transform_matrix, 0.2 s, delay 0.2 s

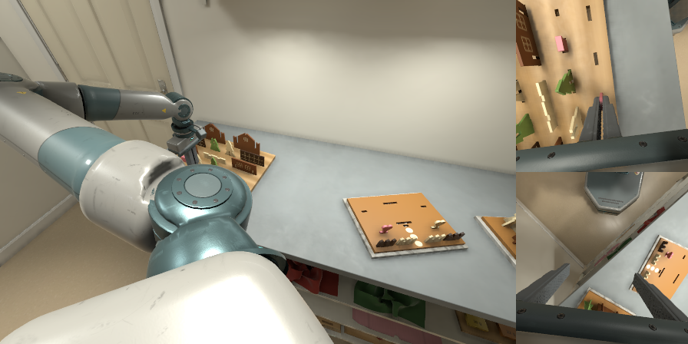R 601 -24 300, 0 0 -100, 0 100 0, 128. L 70 719 58, 0 0 -100, -74 -67 0, 5. Base. Head 69 43. Camera 83 81 605, 26 68 -68, 93 -36 0
right matrix: -1.000 0.001 -0.002 0.601 0.001 1.000 -0.001 -0.024 0.002 -0.001 -1.000 0.300; gripper: 0.128
left matrix: 0.674 -0.739 -0.001 0.070 -0.739 -0.674 -0.001 0.719 0.000 0.002 -1.000 0.058; gripper: 0.005
base: 0.000 0.000 0.000
head: 1.204 0.750

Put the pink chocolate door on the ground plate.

right matrix: -1.000 0.001 0.000 0.601 0.001 1.000 0.000 -0.025 0.000 0.000 -1.000 0.300
left matrix: 0.702 -0.713 -0.001 0.126 -0.713 -0.702 0.000 0.675 -0.001 0.001 -1.000 0.092; gripper: 0.000
